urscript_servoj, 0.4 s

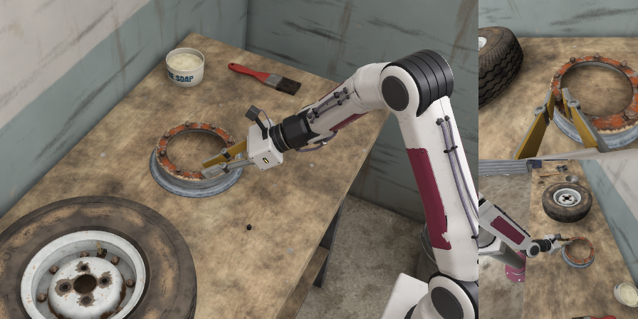R joints 28 33 114 98 43 40, 630 -116 69, 74 37 -56, 45 -89 0, 17. Camera 135 782 1167, 29 -63 -72, -88 -46 4
servoj([0.4957, 0.5733, 1.9961, 1.7116, 0.7564, 0.7013])
rq_move(224)

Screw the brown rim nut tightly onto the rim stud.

servoj([0.4918, 0.5694, 2.0047, 1.7309, 0.7484, 0.6934])
rq_move(240)
